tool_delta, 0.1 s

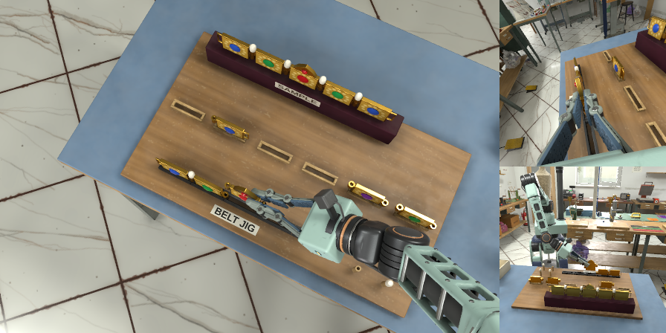R 18 933 182, -75 53 39, 46 0 89, 7. Base. Camera 1039, 0 97 26, 100 0 0

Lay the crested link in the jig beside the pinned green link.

R489493500501500500493 B500500500
